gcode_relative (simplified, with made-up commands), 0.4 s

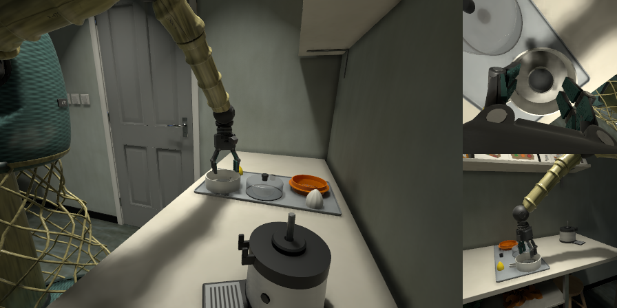R 786 -100 944, 1 -13 -99, -100 -1 -1, 79. Base. Camera 611 -895 1233, 24 94 -26, 97 -24 2

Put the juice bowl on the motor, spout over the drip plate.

G91 G1 X-4.7 Y3.1 Z-44.3
